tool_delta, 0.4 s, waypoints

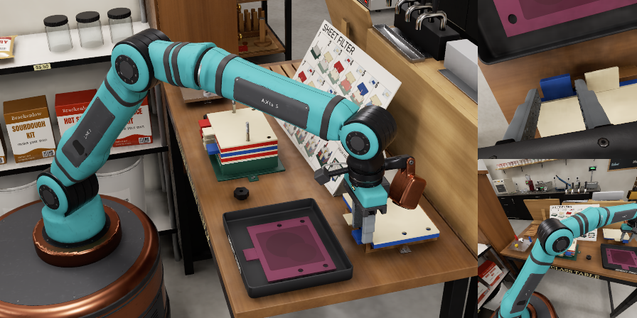R 213 842 1079, 0 100 0, -22 0 98, 42. Camera 897, -2 52 85, 100 4 0

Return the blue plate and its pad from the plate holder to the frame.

R500500511500500500500
